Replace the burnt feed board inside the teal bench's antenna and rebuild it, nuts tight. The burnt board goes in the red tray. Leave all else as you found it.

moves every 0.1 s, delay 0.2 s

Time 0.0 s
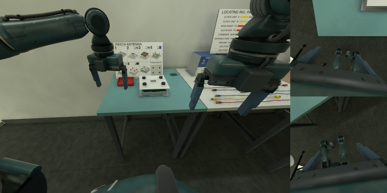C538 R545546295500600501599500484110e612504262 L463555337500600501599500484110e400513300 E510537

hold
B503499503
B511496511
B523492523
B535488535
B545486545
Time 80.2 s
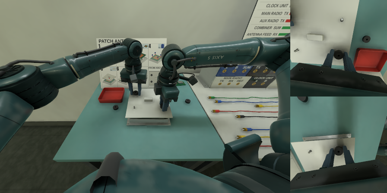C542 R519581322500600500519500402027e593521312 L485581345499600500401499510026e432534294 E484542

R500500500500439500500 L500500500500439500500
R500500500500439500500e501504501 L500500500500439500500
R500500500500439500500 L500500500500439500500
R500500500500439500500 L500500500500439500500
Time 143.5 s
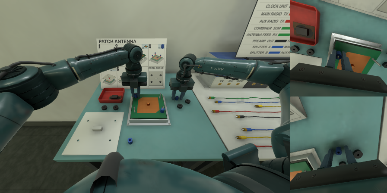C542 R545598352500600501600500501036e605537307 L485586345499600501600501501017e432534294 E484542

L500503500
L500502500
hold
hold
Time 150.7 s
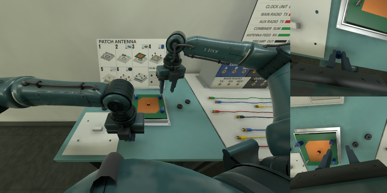C542 R528576342500600501597500523044e597528312 L483590291499600501600501501017e409533287 E484542

R527517491500480499500 L503462530
R513523497499487500500 L504471539
R504521502 L504481545
R500514504 L504491544
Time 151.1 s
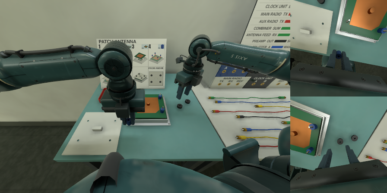C542 R544579336500600501582500557044e610532301 L484572299499600501600501501017e411525286 E484542

R499507503 L503499539
R499503502 L502506529
L500511517e504503502
L499512509
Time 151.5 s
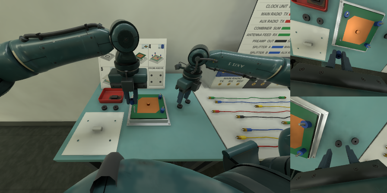C542 R545585337500600500579500561044e611534300 L486567317499600500600501501017e418524289 E484542

L499508504
L500504501
hold
hold
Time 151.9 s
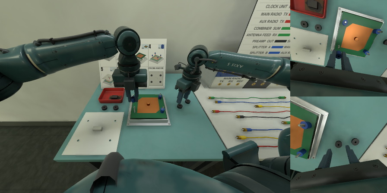C542 R545586337500600500580500561044e611535300 L485571322499600501600501501017e419525289 E484542

R500509500 L500508500
R500518500 L501517500
R500524499 L501520500
R500524500501500500500 L501516500
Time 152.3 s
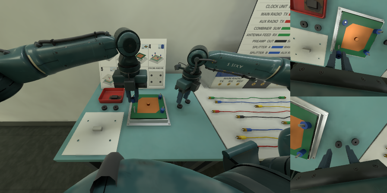C542 R545587337500600500580500561044e611535300 L485572322499600501600501501017e419526290 E484542

R500519500 L500512499
R500513500 L500509500
R500506500 L500509500
R500503500 L500512500
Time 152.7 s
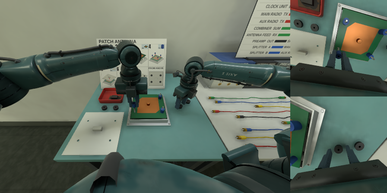C542 R545596337500600500580500561044e611538300 L486579322499600501600501501017e419530290 E484542

L500515500
L500517500
L500513500
L500508500
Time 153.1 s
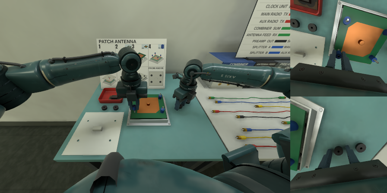C542 R545598337500600501580500561044e611538300 L486584322499600501600501501017e419532290 E484542

L500504500
L500503500
hold
hold
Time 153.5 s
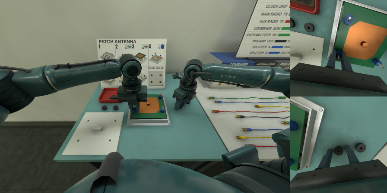C542 R545598337500600501580500561044e611538300 L486588322499600501600501501017e418535291 E484542

hold
R500500500500500500476 L500500500500500500539
hold
hold
hold
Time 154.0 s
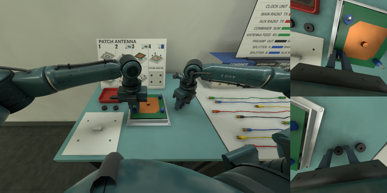C542 R545598337500600501580500561041e611538300 L486588322499600501600501501020e418535291 E484542

hold
hold
hold
hold
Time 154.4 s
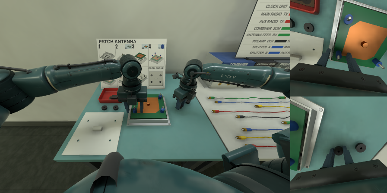C542 R545598337500600501580500561026e611538300 L486588322499600501600501501056e418535291 E484542

hold
L500499500
L500494499
L500484500
R500495500 L496475498e496485497
R500487500 L489469495e490481494
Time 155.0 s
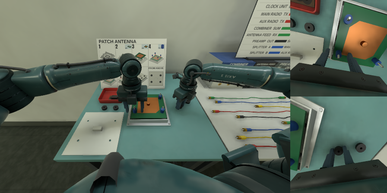C542 R545598337500600501580500561026e611538300 L486587321499600501600501501056e418534290 E484542

R500477500 L477475489e477486489
R500470500 L464487482e463495483
R499470500 L455497477e456500478
R499476500 L452500475
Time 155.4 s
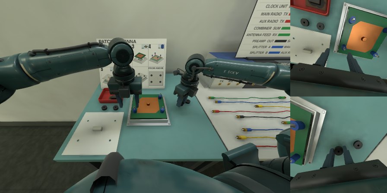C542 R545591337500600501580500561026e611537300 L479576318499600501600501501056e414528288 E484542

R500485500 L452500475
L452500475
L457503478
L466508483
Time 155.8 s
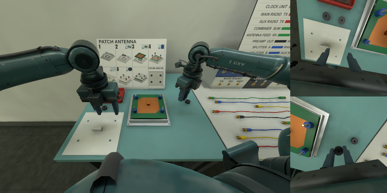C542 R545583337500600501580500561026e611534300 L459576308499600501600501501056e395529277 E484542

L478513491
R500500500 L490515499
L497513503
L499508503
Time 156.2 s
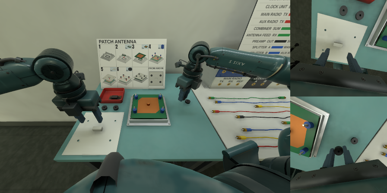C542 R545583337500600501580500561026e611534300 L447580302499600501600501501056e383532266 E484542

hold
L500501501
hold
hold
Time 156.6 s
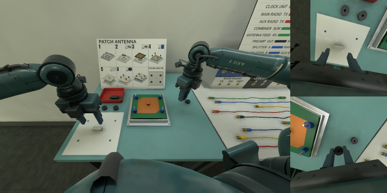C542 R545583337500600501580500561026e611534300 L447582303499600500600501501056e382534266 E484542

hold
L500510500
L500521501e501506501
L500529501
L500529501
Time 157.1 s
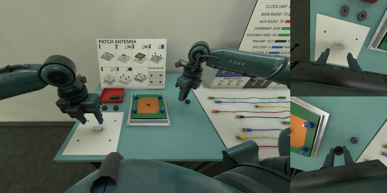C542 R545583337500600501580500561026e611534300 L447584303499600501600501501056e382535266 E484542

L500523500
L500516500
L500508500
L500504500
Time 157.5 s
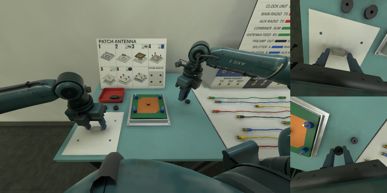C542 R545582337500600501580500561026e611534300 L447595303499600500600501501056e383539266 E484542

L500501500
hold
hold
L500500500500500500476
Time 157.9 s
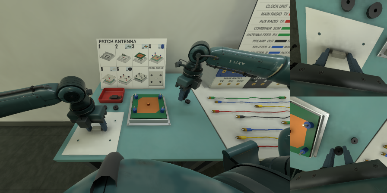C542 R545582337500600501580500561026e611534300 L447597303499600500600501501056e382541266 E484542

hold
hold
hold
hold
hold
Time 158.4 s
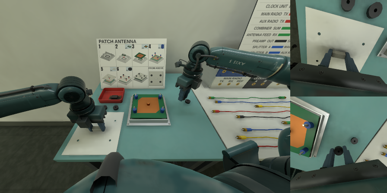C542 R545582337500600501580500561026e611534300 L447597303499600500600501501040e382541266 E484542

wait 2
L500495500
L500487500
L500475500
L500465500
L505458503
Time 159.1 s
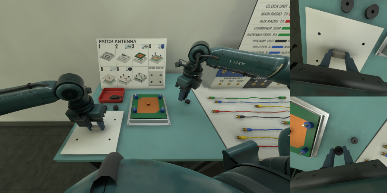C542 R545582337500600501580500561026e611534300 L447594303499600500600501501039e382540266 E484542

L513454508e512475511
L526462514e523476521
L539478521
L547492525
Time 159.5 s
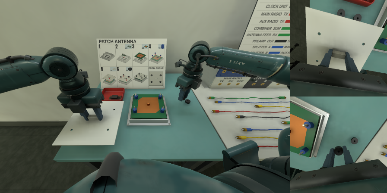C542 R545582337500600501580500561026e611534300 L450576305499600501600501501039e385532268 E484542

L550498527
L550500527
L550501527
L549501527
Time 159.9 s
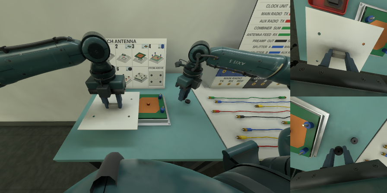C542 R545582337500600501580500561026e611534300 L470573316499600500600501501039e401527281 E484542

L549501526e552497517
L546500525e550496512
L540500522
L530503517
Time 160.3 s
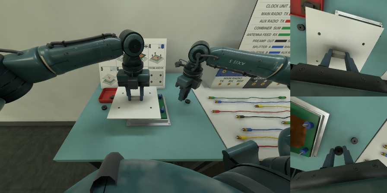C542 R545582337500600501580500561026e611534300 L490573327499600500600501501039e423526291 E484542

L519507511
L509507506
L503504503
hold
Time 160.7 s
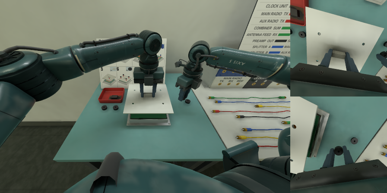C542 R545582337500600501580500561026e611534300 L501574333499600500600501501039e438527293 E484542

hold
hold
L500506500
L500511500
L500511500
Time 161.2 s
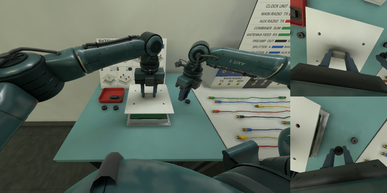C542 R545582337500600501580500561026e611534300 L502575334499600501600501501039e439528294 E484542

L500508500
L500509500
L500510500
L500508500
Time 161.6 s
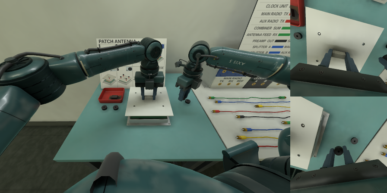C542 R545582337500600501580500561026e611534300 L502579334499600501600501501039e439530294 E484542

L500505500
hold
hold
L500500500
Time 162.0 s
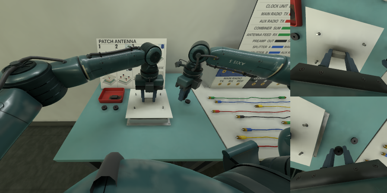C542 R545582337500600501580500561026e611534300 L502583334499600501600501501039e439532294 E484542

hold
hold
hold
L500500500500500500517
L500501500
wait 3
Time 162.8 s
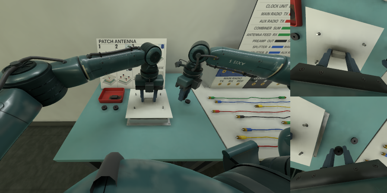C542 R545582337500600501580500561026e611534300 L502583334499600501600501501050e439532294 E484542

hold
L500499500
L500492500
L499482500
L486479500
L470483500
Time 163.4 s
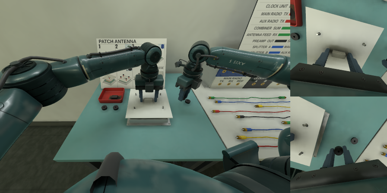C542 R545582337500600501580500561026e611534300 L502582334499600501600501501056e439531294 E484542

L456491499
L449497499e455498491
L446500499e454499488
L445500499e455500485
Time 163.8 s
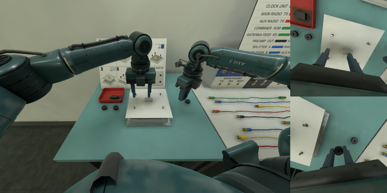C542 R545582337500600501580500561026e611534300 L491575333499600501600501501056e429529293 E484542

L446500499
L446500499
L446501499
L447504499500499501500
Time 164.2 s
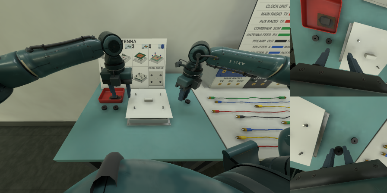C542 R545582337500600501580500561026e611534300 L468575333499600501600501501056e410529287 E484542

L459513500
L475523501
L488525503e494508496
L495520504500500500500
